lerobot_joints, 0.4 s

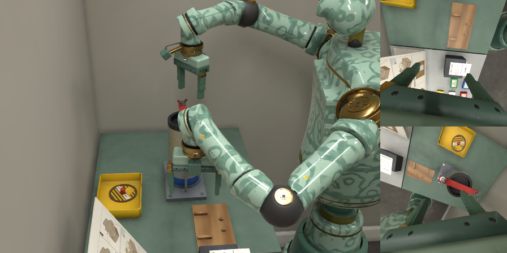R joints 113 12 -93 74 146 -117 55, 506 -34 411, 0 0 -100, 73 -68 0, 80. L joints 65 48 -52 106 127 -139 16, 463 271 269, 0 0 -100, -100 -7 0, 110. Torso joints 371. Base. Camera 372 1229 1043, 9 -85 -52, -99 -11 1
{"right_j1.pos": 113.4, "right_j2.pos": 11.6, "right_j3.pos": -93.3, "right_j4.pos": 74.5, "right_j5.pos": 145.9, "right_j6.pos": -116.9, "right_j7.pos": 55.0, "right_grip.pos": 72, "left_j1.pos": 65.2, "left_j2.pos": 48.2, "left_j3.pos": -52.1, "left_j4.pos": 105.9, "left_j5.pos": 127.1, "left_j6.pos": -138.8, "left_j7.pos": 15.5, "left_grip.pos": 100, "t1.pos": 371.3, "forward.pos": 0.0, "left.pos": 0.0, "turn_left.pos": 0.0}

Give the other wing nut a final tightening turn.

{"done": true}
